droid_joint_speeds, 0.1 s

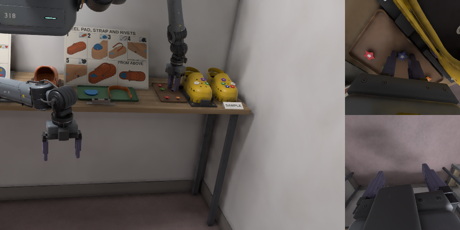R joints 10 -9 -42 88 0 -102 43, 386 70 -16, 0 0 -100, 0 -100 0, 94. L joints 29 113 -135 92 14 18 16, -129 691 26, 0 0 -100, 89 46 0, 31. Torso joints 430. Base. Camera 1502 -79 657, -82 40 -40, 38 92 14

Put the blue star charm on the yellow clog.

[0.00, 0.00, 0.00, 0.00, 0.00, 0.00, 0.00, 0.00, 0.02, -0.02, -0.04, -0.01, 0.02, -0.01, 0.01, 0.67, 0.000, 0.000, 0.000, 0.00]
